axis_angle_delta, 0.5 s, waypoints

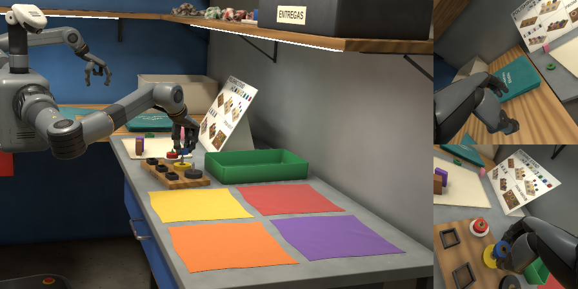R 512 -349 91, 0 1 -100, 87 50 1, 31, tips 16 21 123, 26 70 125, 6 67 125, -14 43 56. L 420 398 208, 1 0 -100, -100 -5 -1, 65, tips 17 -6 124, 27 -87 124, 6 -88 124, -13 -40 67. Base. Camera -193 -1966 549, 44 86 -24, 89 -44 5

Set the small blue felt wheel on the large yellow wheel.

right position: 0.1 0.1 -1.3; rotation: 0.23 0.60 -0.77 0.7; gripper: 1.7; thumb: 0.2 1.6 -0.3; index: -0.1 -1.0 -0.2; middle: 0.0 -0.7 -0.2; ring: 0.0 0.0 0.0
left position: 0.0 0.0 0.0; gripper: 6.4; thumb: 0.0 0.0 0.0; index: 0.0 0.0 0.0; middle: 0.0 0.0 0.0; ring: 0.0 0.0 0.0
